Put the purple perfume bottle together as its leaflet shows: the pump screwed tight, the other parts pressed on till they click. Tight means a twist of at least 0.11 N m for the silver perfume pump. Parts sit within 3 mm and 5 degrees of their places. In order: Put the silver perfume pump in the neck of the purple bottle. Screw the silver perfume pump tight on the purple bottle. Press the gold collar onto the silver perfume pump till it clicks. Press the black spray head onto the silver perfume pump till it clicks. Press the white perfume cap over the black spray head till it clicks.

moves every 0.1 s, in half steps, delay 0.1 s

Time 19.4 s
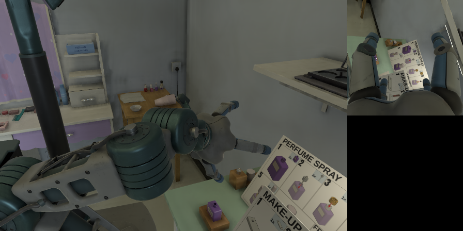C526 R529580373552552568583491445161t500407658i593500658m500593658r407500658e436567316

hold
B499500502
B498500508
B495500516
B492500524
B490500531
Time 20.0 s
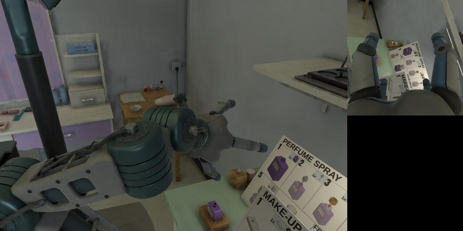C526 R526580376549552570585491448161t500407658i593500658m500593658r407500658e436567315

B488500539
R500500502 B486499546
B484499552
B482499557
B480499561
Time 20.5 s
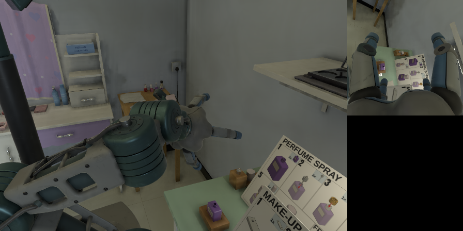C526 R511580388535552578593491464161t500407658i593500658m500593658r407500658e433567312

B479499567
B478498571
B476498575
B475498577
B475498579
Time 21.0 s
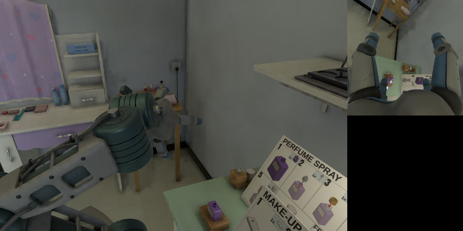C526 R484580400513552584599491491161t500407658i593500658m500593658r407500658e431567306

R500500500 B474498581
B474498582
B474498582
B474498581
B475498579
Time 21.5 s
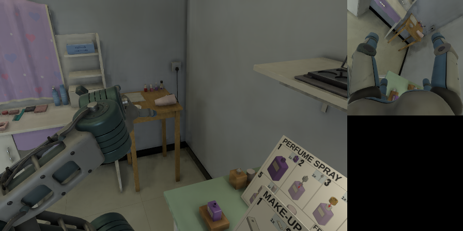C526 R452580405486552584597491522161t500407658i593500658m500593658r407500658e431568298

B476498577
B476498573
B477498569
B479498566
B481498561
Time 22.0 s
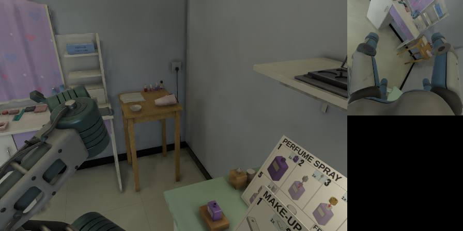C526 R423580400463552577587490549161t500407658i593500658m500593658r407500658e432568292

B482498555
B484499549
B486499542
B489499536
B491499530
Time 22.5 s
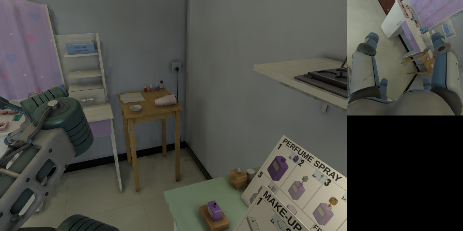C526 R405580392450552569577490563161t500407658i593500658m500593658r407500658e434568288

B493499523
R502500500 B495499516
hold
B502499503
R500500502 B508499502
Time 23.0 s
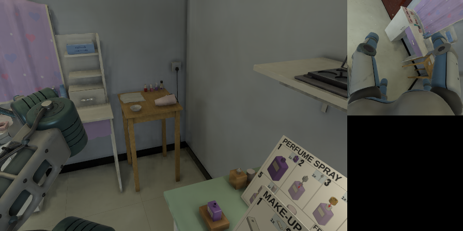C526 R401580390446552566574490567161t500407658i593500658m500593658r407500658e434567287

B515499504
B521499507
B528500510
B534500512
B540500512
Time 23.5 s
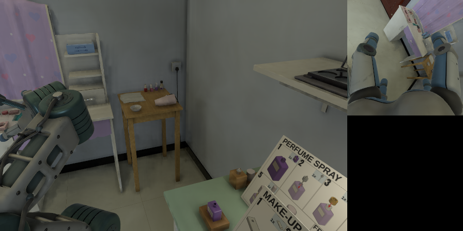C526 R401580403446552566573490568161t500407658i593500658m500593658r407500658e435567300

B545500513
B551501515
B555501516
B559501515
B563502515
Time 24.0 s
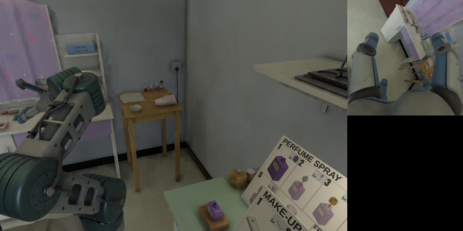C526 R397580431444552564571490570161t500407658i593500658m500593658r407500658e435567330

B567502516
B569502514
B570502512
B571502512
B572502511
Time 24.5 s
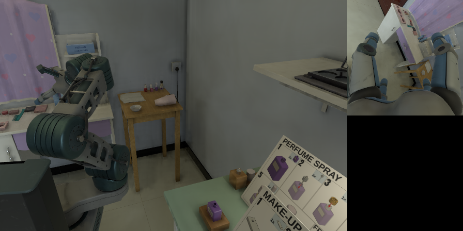C526 R390580469440552561567491574161t500407658i593500658m500593658r407500658e433567369

B572502511
B571502511
B569502510
B566501508
B564501507
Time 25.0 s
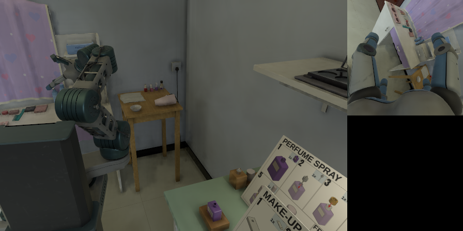C526 R381580506438552558563491577161t500407658i593500658m500593658r407500658e429567409

B561501509
B556501509
B552501507
B547501506
B541501506
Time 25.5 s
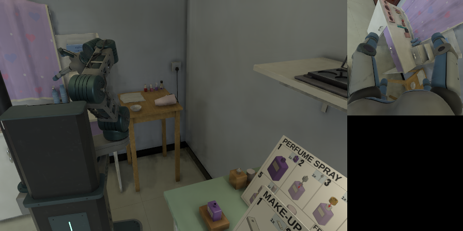C526 R374580536436552556561491579161t500407658i593500658m500593658r407500658e425567440

B535501504
B530501503
B523501502
B516501501
B510501501
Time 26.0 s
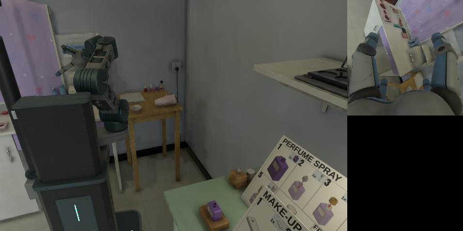C526 R370580550435552555559491580161t500407658i593500658m500593658r407500658e422567455

B504501500
B502501497
B503500493
B506500486
B509500480
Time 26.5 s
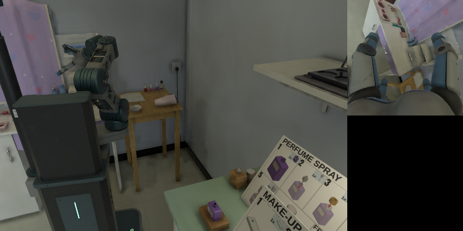C526 R371580552436552556561491579161t500407658i593500658m500593658r407500658e422567456

B511500473
B514500467
R502500500 B516500461
B518500455
B521499449
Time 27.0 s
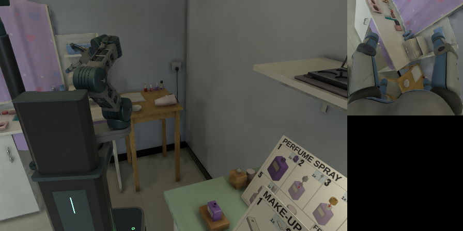C526 R381580563443552564570491570161t500407658i593500658m500593658r407500658e419567461

B523499443
B525499439
B527498435
B528498430
R502500502 B530498426
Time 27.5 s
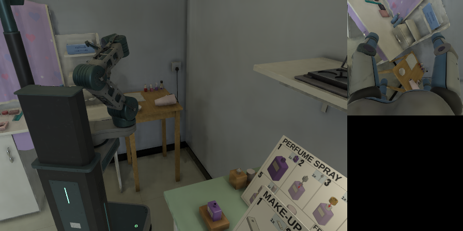C526 R402580577459552575584491553161t500407658i593500658m500593658r407500658e417567470

B532497424
B533497420
B534497420
B535497419
B536496416
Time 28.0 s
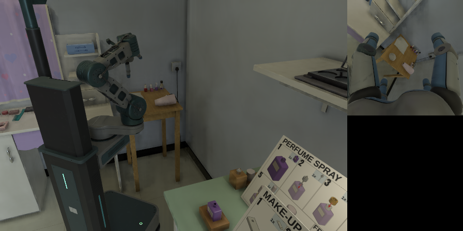C526 R433580588482552583596490527161t500407658i593500658m500593658r407500658e416567481

B536496415
B537496416
B537496417
B537496416
B537496417
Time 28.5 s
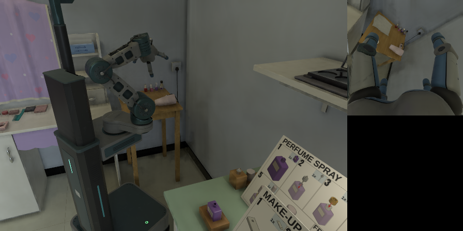C526 R471580589510552585599491494161t500407658i593500658m500593658r407500658e420567493

B537496418
B537496420
B536496421
B535496423
B534497425
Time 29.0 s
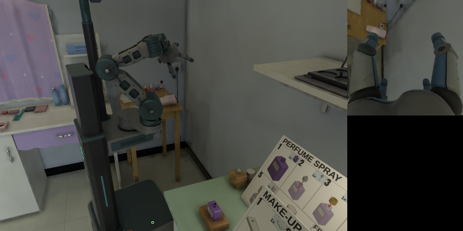C526 R505580578536552577592491463161t500407658i593500658m500593658r407500658e427567504

B533497428
B532497428
B530497431
B529497435
B527497440
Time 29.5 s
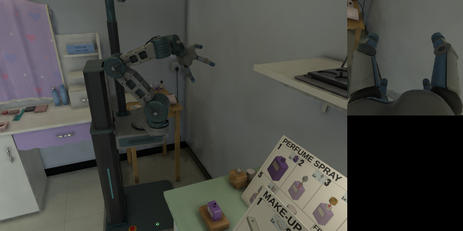C526 R529580562554552566580491441161t500407658i593500658m500593658r407500658e434567509

B526497444
B524498450
B521498455
B519498459
R498500502 B518498462
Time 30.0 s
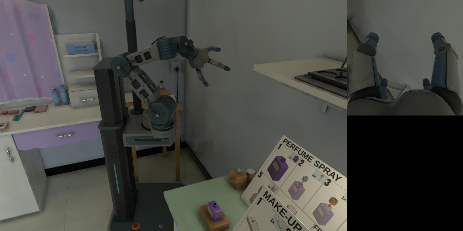C526 R547580543568552551564491424161t500407658i593500658m500593658r407500658e443567514

B515498468
B513498474
B510499478
B508499483
B506499487
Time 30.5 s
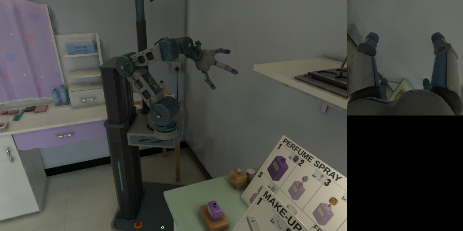C526 R554580533573552544556491418161t500407658i593500658m500593658r407500658e447567515

B503499492
hold
hold
hold
hold
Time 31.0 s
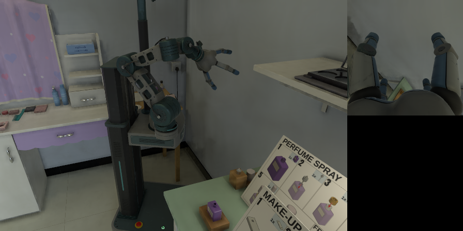C526 R555580532573552543555491417161t500407658i593500658m500593658r407500658e448567515

hold
hold
hold
hold
R503506492492498503500t500508500i492500500m500492500r508500500 B500500500
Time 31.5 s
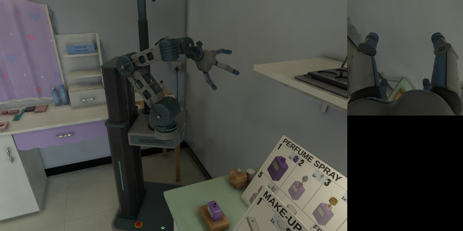C526 R555580532574552543555491417161t500407658i593500658m500593658r407500658e448567515

R507514481482496505500t500512500i488500500m500488500r512500500
R512524469473494510500t500511500
R514532463465492512500t500511499i490500499m500490499r510500499
R515542455457490517500t500511500i489500500m500489500r511500500
R517550449451488519500t500511500i489500500m500489500r511500500
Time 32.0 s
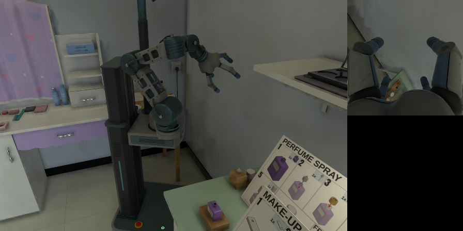C526 R557587523566569531562475426135t500424657i578500658m500578658r422500658e455564513

R518554445451484521500t500512500i488500500m500488500r512500500
R518558441451482521500t500512500i489500500m500489500r511500500
R516562437451482523500t500511500i489500500m500489500r511500500
R516564435453480523500t500512500i489500500m500489500r511500500
R515564429456478525500t500512500i489500500m500489500r511500500
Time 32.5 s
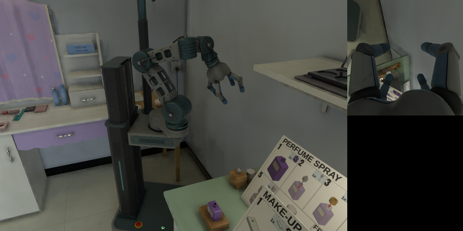C526 R561603507547588507579461452101t500441658i562500658m500562658r438500658e468564520

R515566423460476527500t500512500i488500500m500488500r512500500
R513566423466474526500t500512500i488500500m500488500r512500500
R509566419470474526500t500512500i488500500m500488500r512500500
R504562416476474524500t500513500i488500500m500488500r512500500
R502560412482476523500t500513500i487500500m500487500r513500500
